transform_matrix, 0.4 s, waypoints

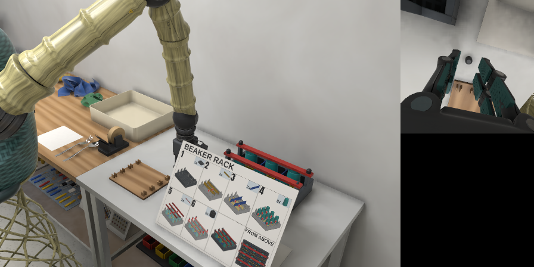R 620 -293 86, 0 0 -100, -97 -23 0, 35. Camera -37 -1252 926, 52 69 -50, 81 -59 2
matrix: 0.231 -0.973 -0.004 0.620 -0.973 -0.231 -0.002 -0.293 0.001 0.004 -1.000 0.086; gripper: 0.035

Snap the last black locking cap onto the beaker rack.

matrix: 0.232 -0.973 -0.004 0.614 -0.973 -0.232 0.001 -0.288 -0.002 0.004 -1.000 0.055
